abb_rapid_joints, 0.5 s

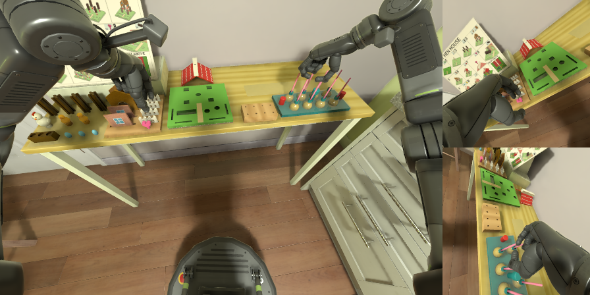R joints 89 34 -40 54 83 -93 -47, 653 -284 932, 0 0 -100, 48 88 0, 5, tips 18 32 107, 18 60 106, 7 44 74, -10 40 66, -21 40 59. L joints 94 45 -53 122 63 -114 73, 478 196 984, 0 -1 -100, -98 -21 0, 32, tips 15 -23 124, 24 -70 125, 7 -70 125, -10 -40 66, -21 -39 59. Torso joints 170. Base. Camera 164 2 1238, 57 2 -82, 2 -100 0
T_ROB_R: MoveAbsJ [89.3,34.2,-39.7,53.9,82.7,-93.0,-46.8], vmax, fine, tool0;
T_ROB_R: g_MoveTo 4.8;
T_ROB_R: Set_thumb [17.7,32.2,106.6];
T_ROB_R: Set_index [18.3,60.5,106.3];
T_ROB_R: Set_middle [6.5,43.6,73.9];
T_ROB_R: Set_ring [-10.0,40.1,66.0];
T_ROB_R: Set_little [-21.0,39.5,59.3];
T_ROB_L: MoveAbsJ [94.4,44.8,-52.9,122.3,63.4,-114.3,72.8], vmax, fine, tool0;
T_ROB_L: g_MoveTo 31.6;
T_ROB_L: Set_thumb [15.0,-23.4,124.2];
T_ROB_L: Set_index [23.9,-70.0,125.4];
T_ROB_L: Set_middle [6.6,-70.0,125.4];
T_ROB_L: Set_ring [-10.2,-40.2,65.8];
T_ROB_L: Set_little [-21.2,-39.2,59.4];
Set_torso [169.6];
Set_base [0.0,0.0,0.0];

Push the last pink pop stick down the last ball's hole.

T_ROB_R: MoveAbsJ [88.1,34.2,-39.7,54.0,82.5,-92.2,-47.4], vmax, fine, tool0;
T_ROB_R: g_MoveTo 5.7;
T_ROB_R: Set_thumb [18.2,31.7,106.6];
T_ROB_R: Set_index [17.4,62.7,109.5];
T_ROB_R: Set_middle [6.5,43.7,74.1];
T_ROB_R: Set_ring [-10.1,40.0,65.9];
T_ROB_R: Set_little [-21.5,39.6,58.8];
T_ROB_L: MoveAbsJ [94.5,44.8,-52.9,122.2,63.4,-114.3,72.7], vmax, fine, tool0;
T_ROB_L: g_MoveTo 31.7;
T_ROB_L: Set_thumb [14.8,-23.5,124.2];
T_ROB_L: Set_index [23.9,-70.5,125.4];
T_ROB_L: Set_middle [6.5,-70.2,125.4];
T_ROB_L: Set_ring [-10.3,-40.8,65.0];
T_ROB_L: Set_little [-21.1,-39.4,59.3];
Set_base [0.1,0.0,0.0];
